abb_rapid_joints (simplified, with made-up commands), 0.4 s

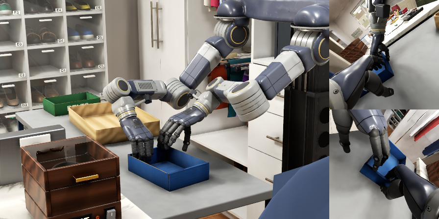R joints 5 51 -32 54 61 -91 -78, 535 -22 881, 1 0 -100, -19 98 0, 2, tips 15 42 121, 18 58 125, 4 58 125, -12 58 121, -28 57 109. L joints 8 65 -108 106 10 -100 110, 426 -22 910, 30 0 -95, -95 -9 -30, 78, tips 15 -1 125, 22 -97 125, 4 -92 125, -13 -92 122, -27 -94 108. Torso joints 606. Base. Camera 1221 1448 1466, -45 -86 -25, -88 47 -2
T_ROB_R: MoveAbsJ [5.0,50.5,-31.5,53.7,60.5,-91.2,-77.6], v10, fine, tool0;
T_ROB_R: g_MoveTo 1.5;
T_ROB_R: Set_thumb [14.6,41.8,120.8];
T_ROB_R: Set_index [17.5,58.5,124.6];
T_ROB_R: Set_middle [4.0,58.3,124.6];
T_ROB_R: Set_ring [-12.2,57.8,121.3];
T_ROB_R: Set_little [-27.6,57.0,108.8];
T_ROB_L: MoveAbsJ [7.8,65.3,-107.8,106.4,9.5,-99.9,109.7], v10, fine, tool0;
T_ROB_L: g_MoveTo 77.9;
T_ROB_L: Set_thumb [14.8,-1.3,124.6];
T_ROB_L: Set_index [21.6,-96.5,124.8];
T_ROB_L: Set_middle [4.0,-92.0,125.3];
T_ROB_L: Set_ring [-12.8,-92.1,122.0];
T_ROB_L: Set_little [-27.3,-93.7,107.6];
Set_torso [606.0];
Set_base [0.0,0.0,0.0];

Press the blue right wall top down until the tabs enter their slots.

T_ROB_R: MoveAbsJ [5.3,50.5,-31.3,55.6,60.6,-92.7,-76.0], v20, fine, tool0;
T_ROB_R: g_MoveTo 12.6;
T_ROB_R: Set_thumb [14.4,34.2,121.6];
T_ROB_R: Set_index [16.6,64.6,124.4];
T_ROB_R: Set_middle [3.9,64.1,124.6];
T_ROB_R: Set_ring [-12.2,65.1,121.4];
T_ROB_R: Set_little [-27.4,65.5,108.7];
T_ROB_L: MoveAbsJ [8.3,66.9,-103.0,107.5,17.1,-100.2,105.0], v50, fine, tool0;
T_ROB_L: g_MoveTo 61.0;
T_ROB_L: Set_thumb [15.5,-1.1,124.6];
T_ROB_L: Set_index [21.3,-63.0,124.3];
T_ROB_L: Set_middle [4.0,-91.8,125.3];
T_ROB_L: Set_ring [-12.7,-92.3,122.0];
T_ROB_L: Set_little [-27.3,-93.8,107.6];
Set_torso [605.0];
